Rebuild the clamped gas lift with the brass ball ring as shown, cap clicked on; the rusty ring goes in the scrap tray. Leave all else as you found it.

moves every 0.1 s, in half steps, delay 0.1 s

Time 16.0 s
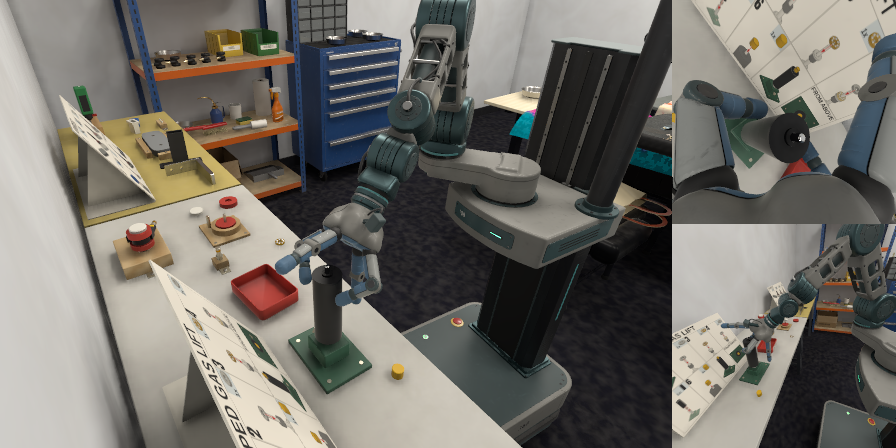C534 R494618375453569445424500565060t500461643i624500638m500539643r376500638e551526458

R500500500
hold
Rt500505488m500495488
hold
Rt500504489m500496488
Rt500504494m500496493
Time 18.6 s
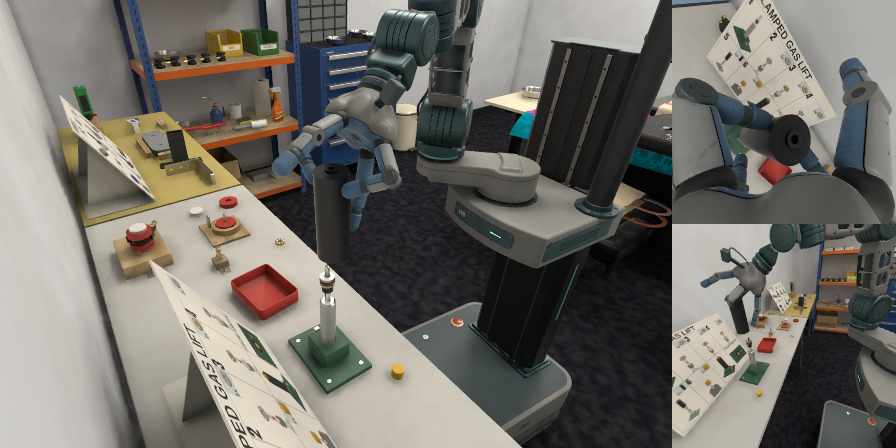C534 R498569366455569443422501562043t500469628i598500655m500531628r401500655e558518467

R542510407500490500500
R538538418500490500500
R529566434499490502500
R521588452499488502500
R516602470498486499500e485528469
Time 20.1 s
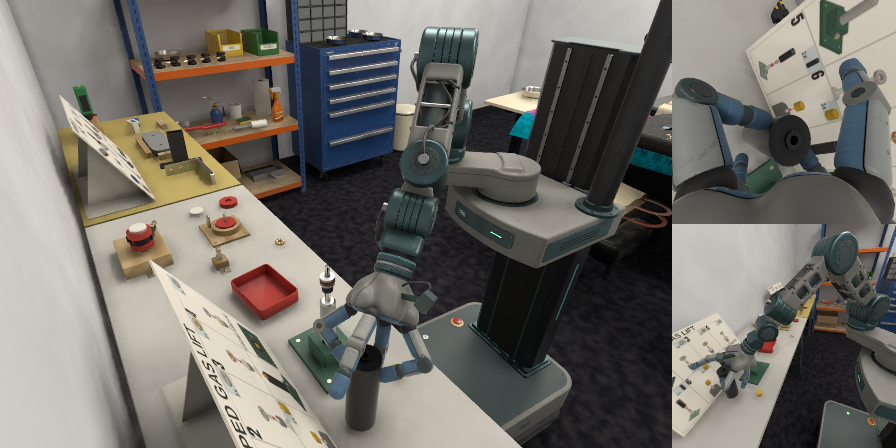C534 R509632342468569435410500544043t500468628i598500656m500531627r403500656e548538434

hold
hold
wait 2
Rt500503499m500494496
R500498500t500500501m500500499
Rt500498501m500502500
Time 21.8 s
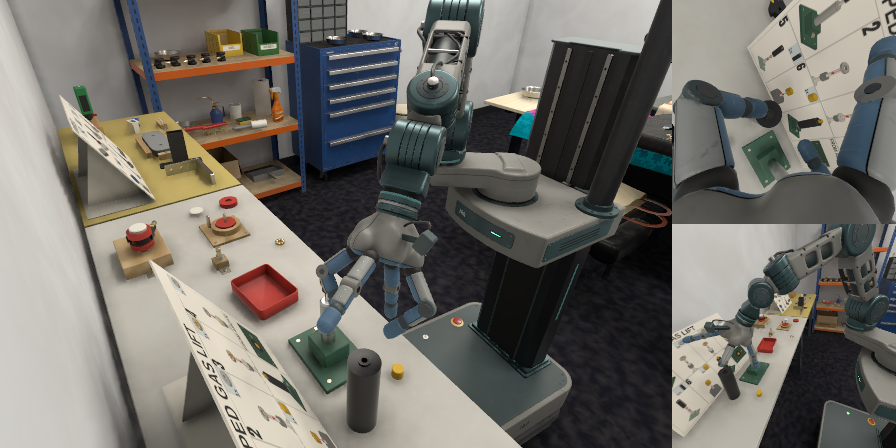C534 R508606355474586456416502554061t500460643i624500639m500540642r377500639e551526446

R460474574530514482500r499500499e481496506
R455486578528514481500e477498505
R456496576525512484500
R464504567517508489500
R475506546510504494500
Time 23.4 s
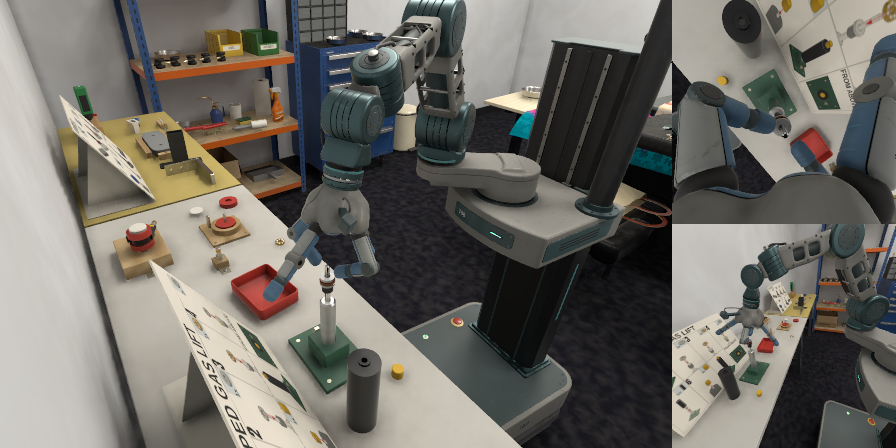C534 R496613378484597480422500563030t500476628i624500638m500524627r376500638e544527448

Rt500502499i499500500m500498499r500500501
Rt500504498i497500502m500494497r505500504
R500500500t500505497i494500505m500493495r505500504
Rt500499501i502500499m500501501r498500498
Rt500503502m500498503
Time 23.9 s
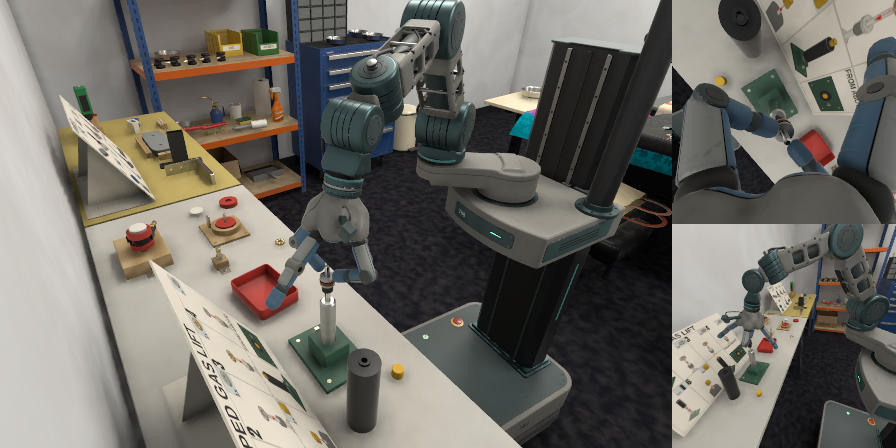C534 R496615378484597480422500563019t500480625i620500642m500518623r381500642e543527448

Rm500499505
Rt500504501
Rt500505501m500496501
Rt500500501m500495500
Rt500500499m500498498r500500501
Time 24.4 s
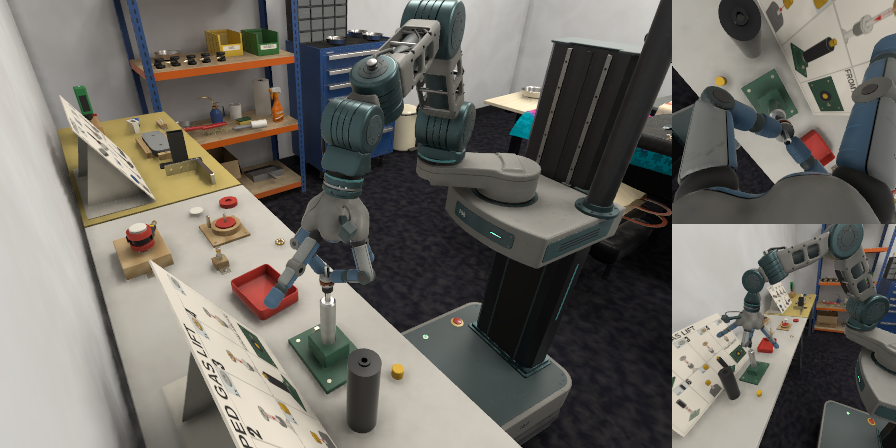C534 R496615378484597480422500563015t500483628i624500638m500517628r376500638e544527448

Rt500501497i497500503m500497496r505500505
Ri494500505r507500506
Rt500503498i493500506m500497497
Ri493500506m500496498r506500504
Rt500502499i493500505m500497499r507500505
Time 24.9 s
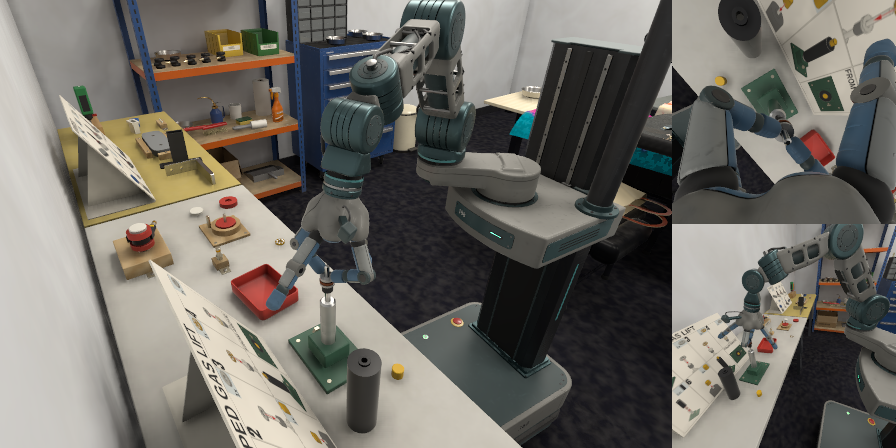C534 R496615378484597480422500563015t500482627i617500644m500517627r383500644e543527448

Rm500498499r507500505
Ri498500501
R500500500i497500502
R499490502
R500480500
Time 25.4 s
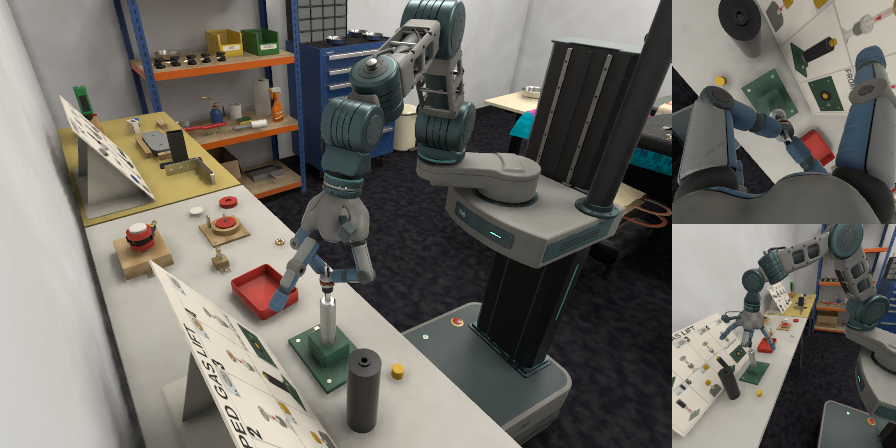C534 R496614378484597480422500563015t500482627i611500648m500517628r390500649e544527448

R500476500
R500474500
R500470500r499500499
R501468498
R503464490500498500500
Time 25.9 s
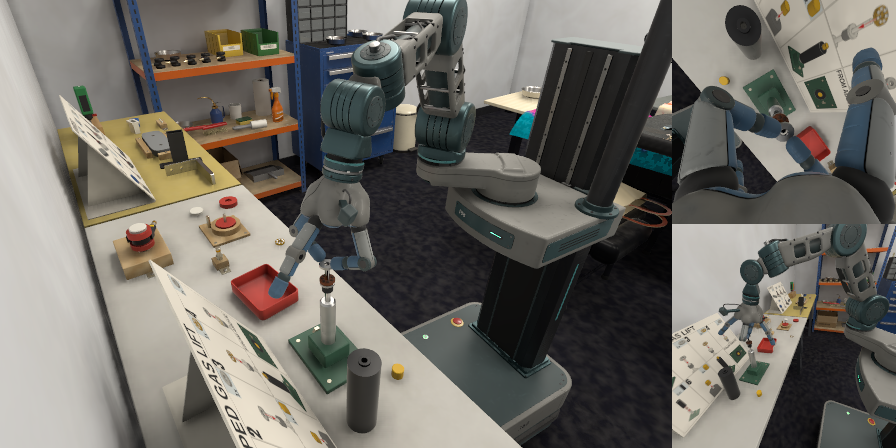C534 R496607378484597480422500563015t500483627i610500649m500517628r390500649e545526449

R509464475500496500500
R523474449500494500500
R535486423502490501500
R542498407502488501500
R543508403500486500500
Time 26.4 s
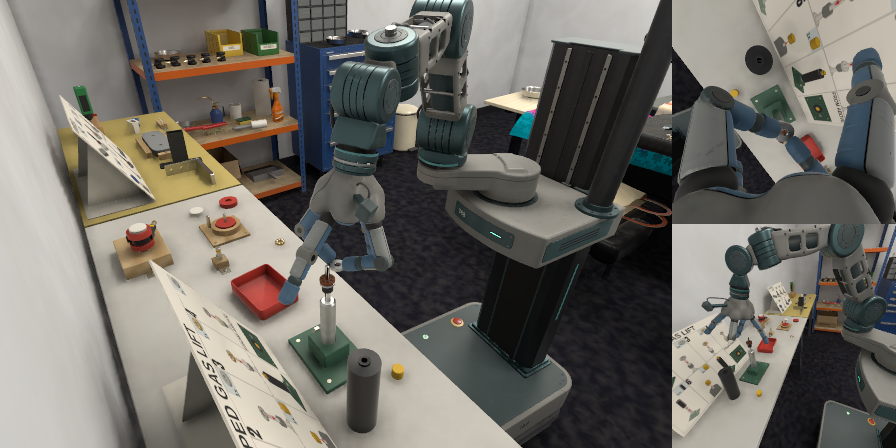C534 R503601362486597479418500557015t500483627i610500649m500517628r389500648e546527439

R537528415500486500500m500497498
R531550430499488502500e501534444
R521574452497488501500t500502499i499500501m500497497r502500501
R512586474497490501500i497500502m500496497r504500503
R505578491498492499500t500503498i496500503r506500504
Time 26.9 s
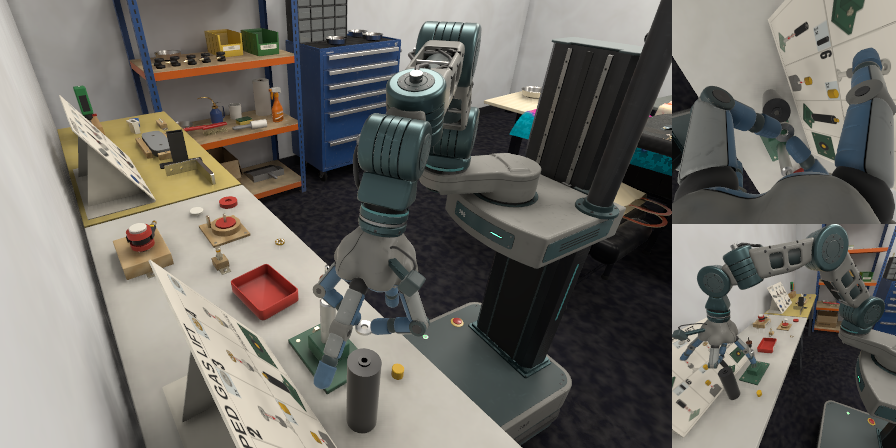C534 R510618345488597478412500547015t500483627i609500650m500517628r392500650e546536424

R503560499498494499500i496500502m500495496r506500504
R499540502i496500502r506500503
R499526502r505500503
R500512500t500502499i497500502m500497498
Ri500500499r498500499
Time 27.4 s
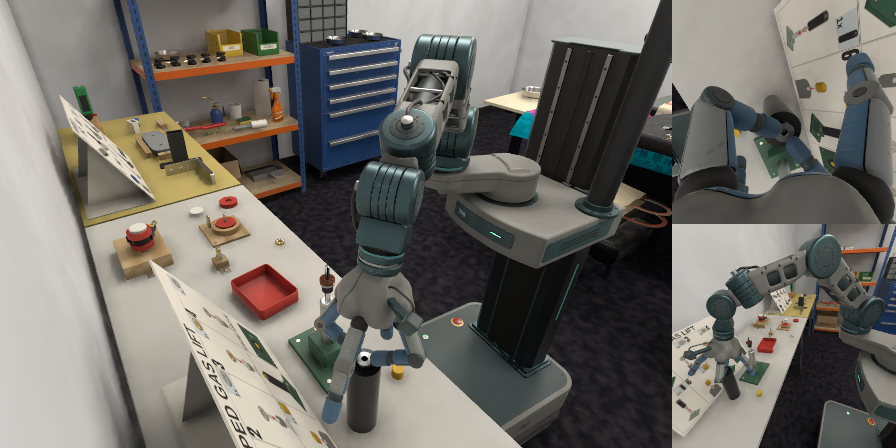C534 R511626345489597477411500545015t500483628i604500653m500517628r399500654e544539423

Ri503500498r494500496
Ri505500497r493500496
Rt500501499i503500498m500498499r496500498
Ri499500501m500499500r502500501
Rt500499500i496500502m500501500r505500503
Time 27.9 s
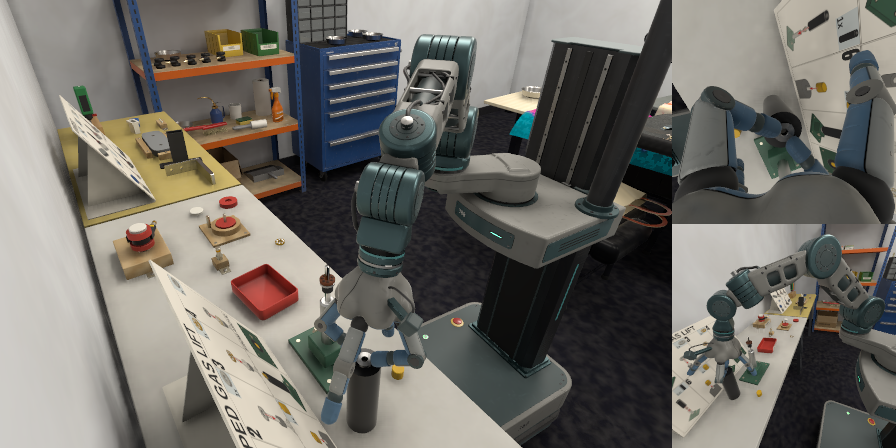C534 R511626345489597477411500545015t500483628i607500651m500517628r393500651e544539423

R500498500t500496500m500504500
R500496500t500494500i498500501m500506500
R500484500i509500494m500506500r491500494
R500468500t500498500i513500492r486500491
R499444502500504500500i513500491r486500490
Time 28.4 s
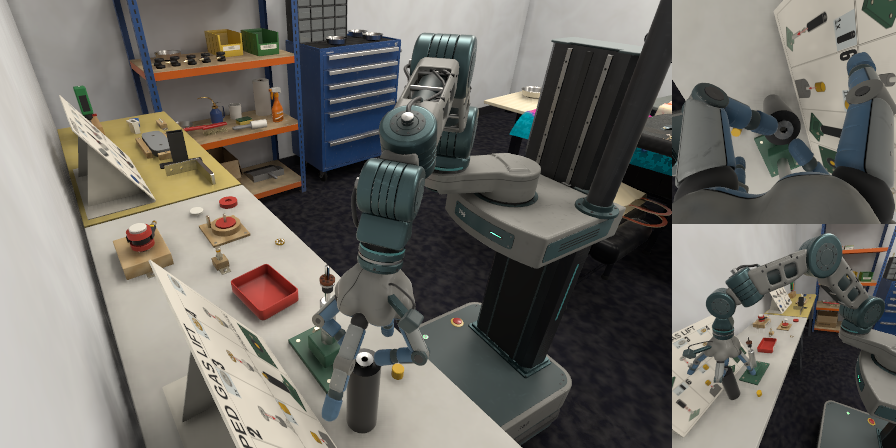C534 R511623345489597477411500545027t500477628i610500649m500523628r390500649e545537424

R497426505500508500500i510500492r487500490
R492418519502510501500i509500493
R484422534502512501500r494500495
R475442555500514500500
R467464573500514500500r498500498
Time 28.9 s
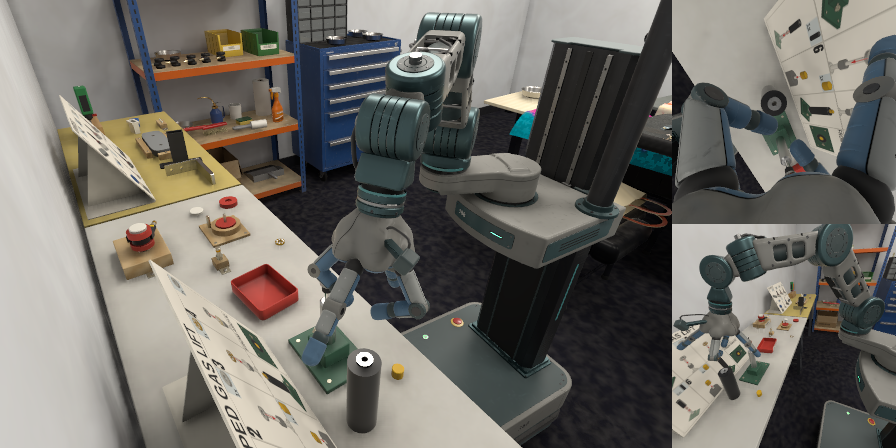C534 R507604353486597478416500554028t500477628i623500639m500523628r377500639e547530432

R463482585500514500500i501500499e494482565
R461496588501516498500e491488563
R463510585503514499500
R468522571502510501500
R480532546500506500500
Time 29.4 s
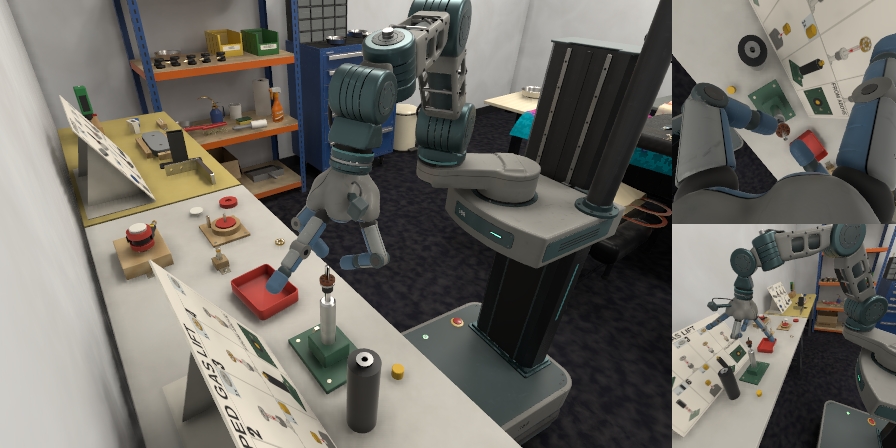C534 R498604375483597480423500564028t500477628i624500638m500523628r376500638e546526448

R489538524500504500500
R496540507
R500538500
R500536500
R499532502
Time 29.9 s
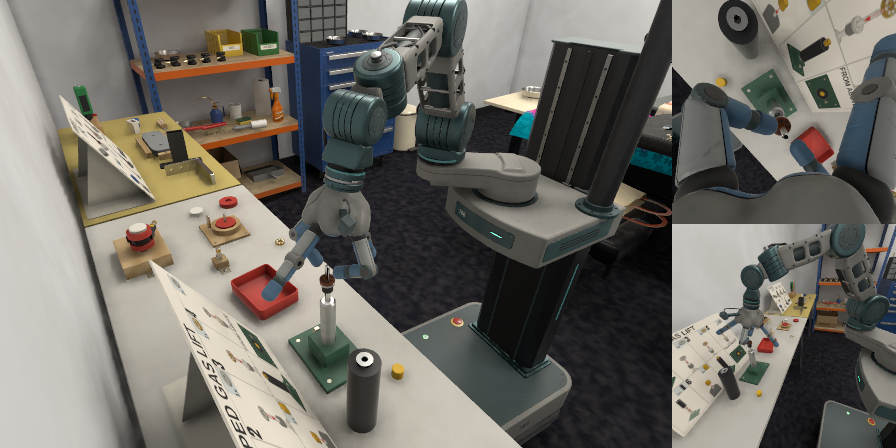C534 R496615378483597481424500565028t500477628i624500638m500523628r376500638e544527448

R500518500
hold
hold
hold
Rt500505500m500495500
hold
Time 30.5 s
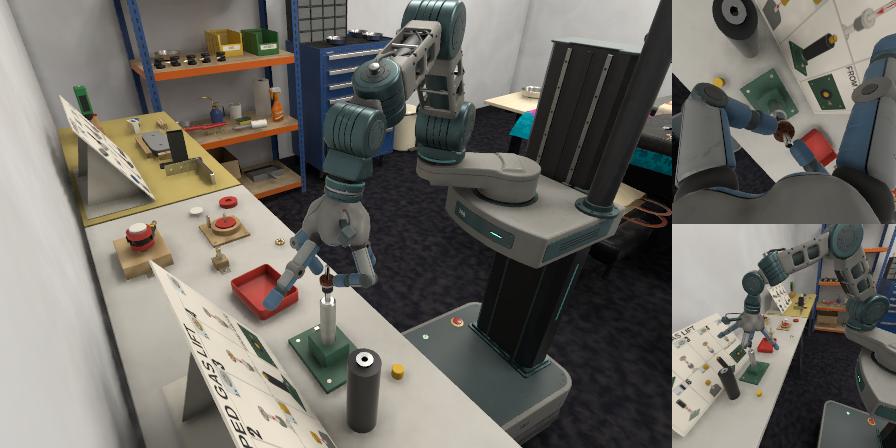C534 R496616378483597481424500565023t500479628i624500638m500522628r376500638e544528447

Rt500505500m500495500
Rt500501500m500495500
Rt500501499m500499499
Rt500502498i499500501m500498497r502500502
Ri496500504m500497497r506500505
Rt500502499i494500505r507500506
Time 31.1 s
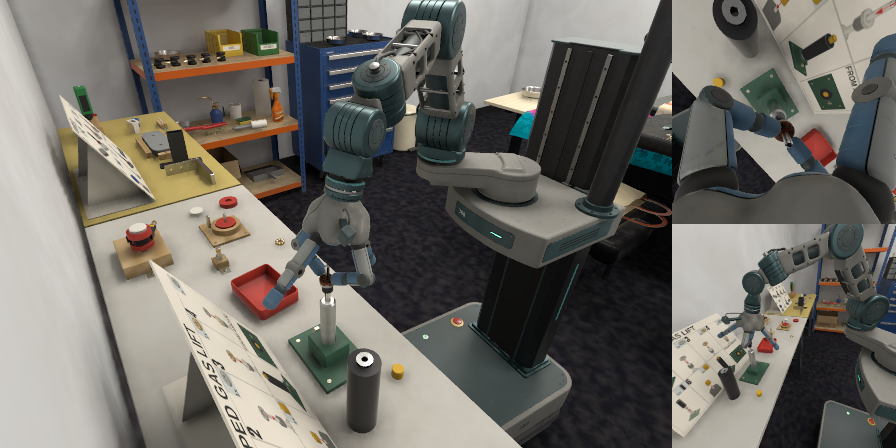C534 R496616378483597481424500565017t500482627i624500638m500518627r377500639e544528447

Ri494500506r507500505
Ri495500504r507500505
Ri494500504r507500505
Ri496500503
Ri495500503r504500503
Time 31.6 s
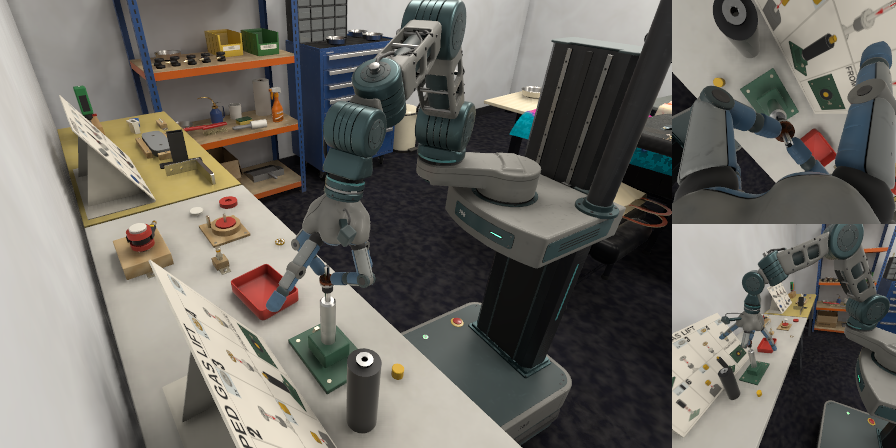C534 R496616378483597481424500565017t500482627i615500646m500518627r387500647e544528447

R498496499i494500504r504500503
R498486499
R500476500
R499472502i495500503r504500503
R500472500i497500502m500499499r502500501
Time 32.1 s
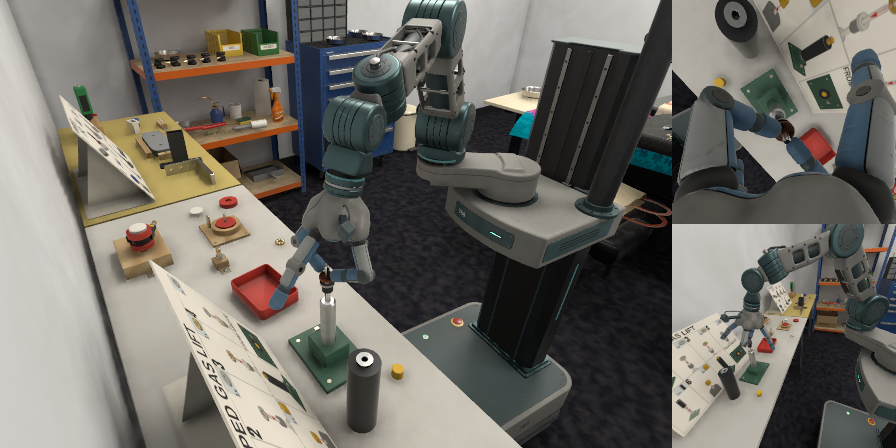C534 R496613378483597481424500565016t500482627i609500650m500517627r392500650e544526448

R500472500i499500500r500500499
R499468502i503500498r497500498
R496460503
R484460516501502498500i503500498r497500498
R467470536502502496500i502500499
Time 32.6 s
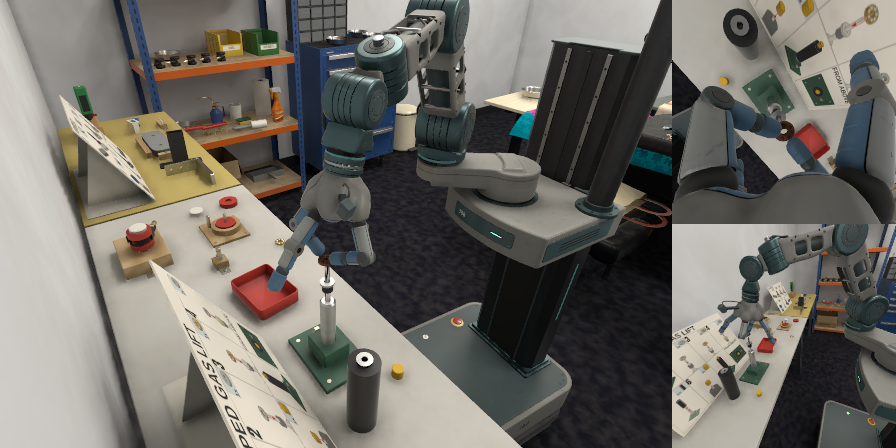C534 R495603379483597481425500566016t500483627i609500649m500518627r391500649e545525450

R448482558505504496500
R435492574506504494500
R431498581506504494500i499500501m500498499r501500501
R428500582506506494500t500502498i497500502m500497498r503500502e462516527
R432504579508506493500i495500503r505500503
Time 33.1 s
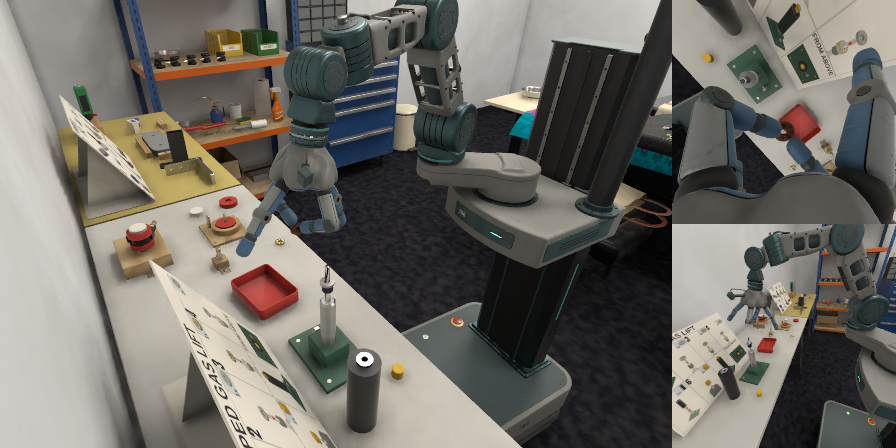C534 R480600396487598485427500568016t500483627i610500649m500518627r390500649e538526458

R435508574508506493500i495500503m500496497r507500504
R443524563506506494500t500503498i494500503r507500504
R454546552506506494500i494500503r506500504
R463570544507504495500t500502499i494500503r506500503
R472590530508506493500t500501499i497500501m500498498r502500501
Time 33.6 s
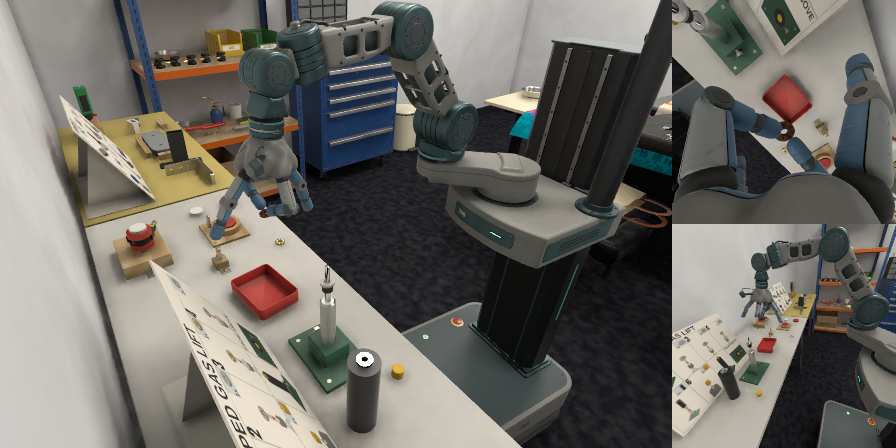C534 R465610415493600493431501572016t500483627i601500654m500518628r400500655e528532460

R481602522508506493500i503500499r496500498
R488606514507506495500i505500497m500497498r494500497
R494604506506504497500i504500498e469548481
R498600504505504496500t500502499i499500500r500500499
R499586502504504497500i497500502m500496497r503500501
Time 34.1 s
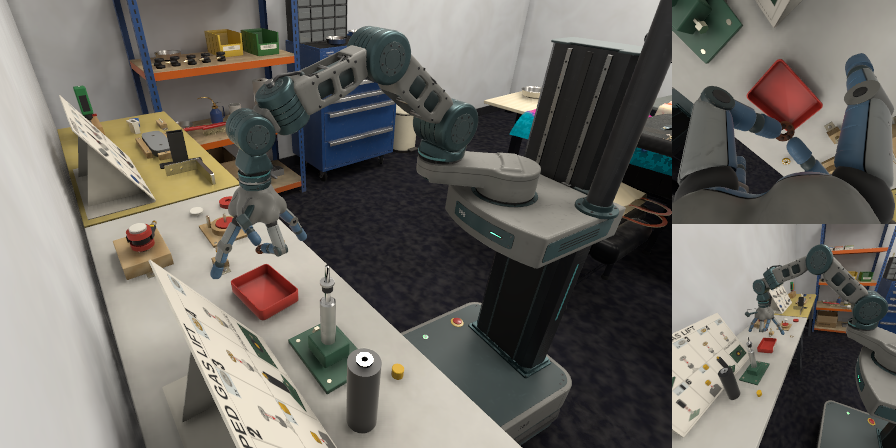C534 R462635419499600499434500575016t500483627i604500652m500518627r396500653e518544455

R500562500t500503498i495500503r505500502
R502536496r504500502
R500514500i496500502m500495496r504500502
R500502500t500502499i498500501m500497498r502500501
Rt500501499i503500498m500498498r497500499
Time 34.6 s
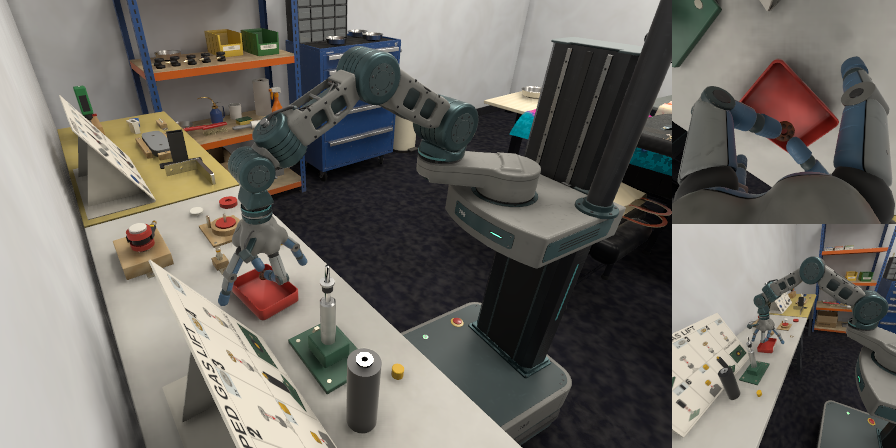C534 R462647419500600500435500576016t500483627i599500655m500518628r401500655e516548453

Ri507500496r493500497
R498508499i509500495r491500495
R497522501i508500495r492500496
R496528500
R497526501i504500498r496500498
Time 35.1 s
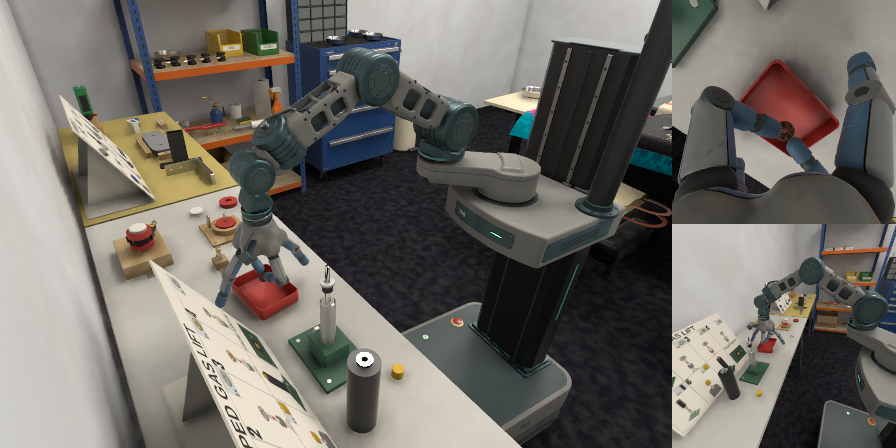C534 R461651419500600500435500576016t500483627i608500650m500518627r391500650e515550452

R498520499i503500498m500498499r497500497
R498520499t500501500i503500498r495500496
R497518501i503500498m500499499
R497518501i504500498
R498518499i504500498
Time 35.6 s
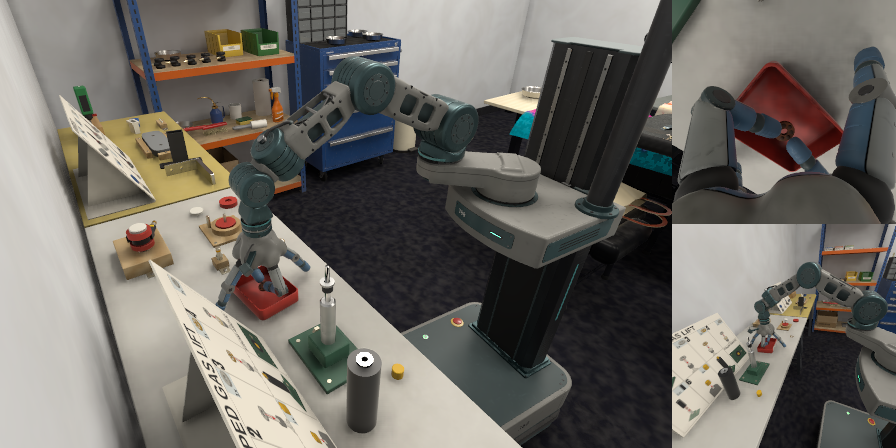C534 R460656419500600500435500576016t500483628i613500647m500518628r386500646e513553451

R498518499i503500498r498500499
R498512499i503500497
R500506500i504500496r498500499
Ri504500497r498500498
Ri502500498r496500497
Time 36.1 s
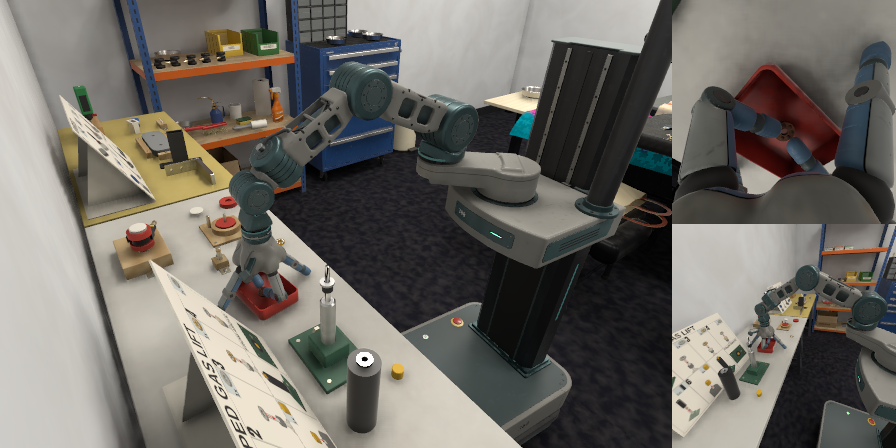C534 R460659419500600500435500576016t500483628i619500643m500518627r383500644e512555450

Ri499500501
Ri499500501m500499500r499500499
R500498500t500499500m500500501r502500502
Rt500498500m500502500
R500498500t500495500m500505500
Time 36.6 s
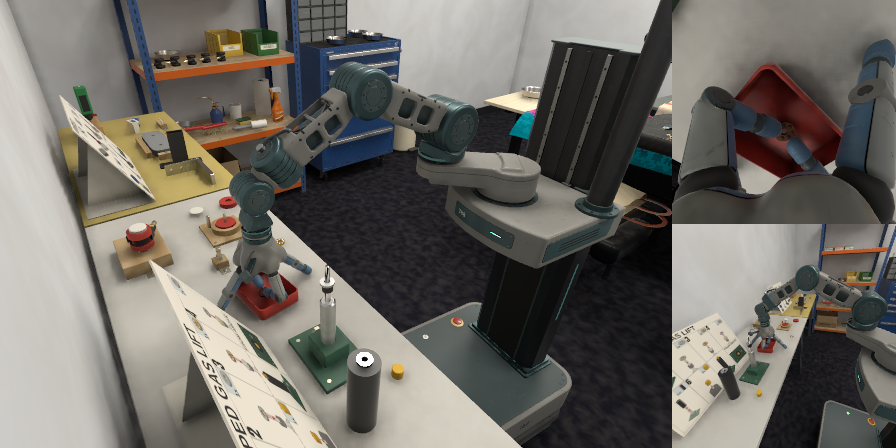C534 R460659419500600500435500576017t500483628i619500643m500518628r381500643e512555450

R500490500t500495500i501500499r499500500
R500474500t500496500
R501462503i503500497r497500497
R501452507i504500497r496500496
R505454528497502501500i504500497r496500496
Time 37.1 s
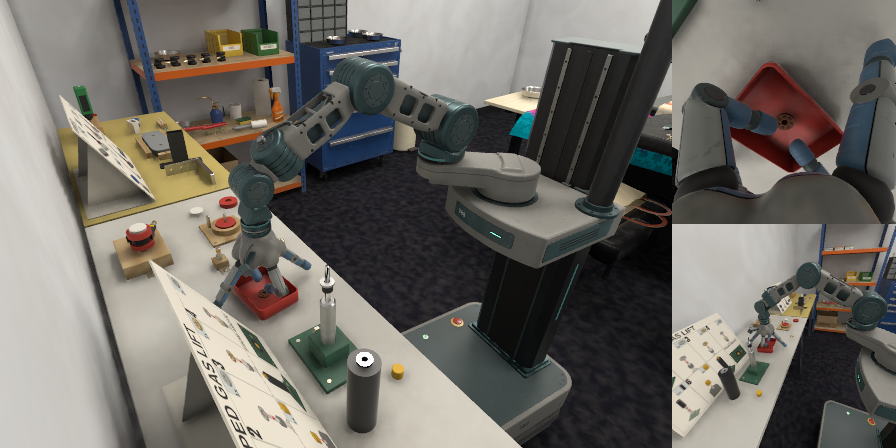C534 R460653419499600500435500576027t500477628i620500641m500523628r381500642e514550452

R511462556495502504500r497500497
R513472580493504508500r498500498e529458573
R517482591493506510500i501500499r498500498
R520492597492506511500
R520496597490506510500
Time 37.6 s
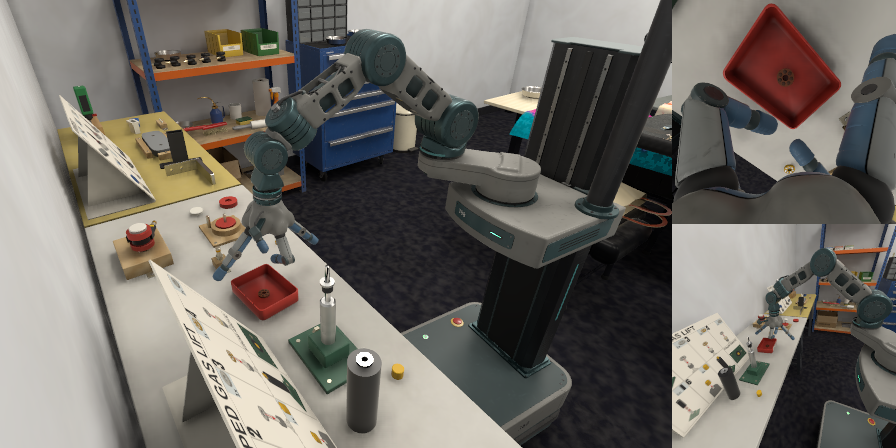C534 R464645438492600495438499578027t500477628i624500638m500523628r376500639e523538470

R519498599490506510500
R518498601492506511500
R520500597493506510500
R519500595492504507500
R515500581494504506500
